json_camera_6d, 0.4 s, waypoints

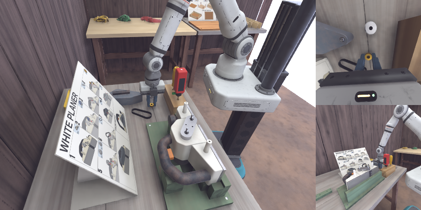R -31 -7 847, -4 78 63, 97 -10 20, 20. Base. Camera 537, 4 -78 -63
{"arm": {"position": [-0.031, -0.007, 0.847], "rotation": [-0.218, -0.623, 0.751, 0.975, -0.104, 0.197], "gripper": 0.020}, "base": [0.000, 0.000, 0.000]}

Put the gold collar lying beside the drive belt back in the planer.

{"arm": {"position": [-0.012, -0.033, 0.771], "rotation": [0.060, -0.622, 0.780, 0.997, 0.070, -0.021], "gripper": 0.000}, "base": [0.000, 0.000, 0.000]}
